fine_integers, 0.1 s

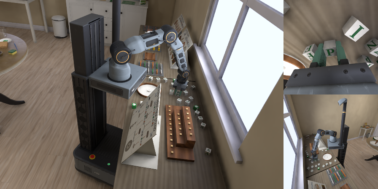R 419 309 25, -1 0 -100, 100 -2 -1, 27. Base. Camera 568 -1042 959, -25 76 -60, 92 38 10
41914,30859,2474,-22398,-21941,125,2739,0,0,0

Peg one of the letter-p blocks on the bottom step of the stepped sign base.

41945,30674,3162,-22404,-21938,114,1906,-1,0,0
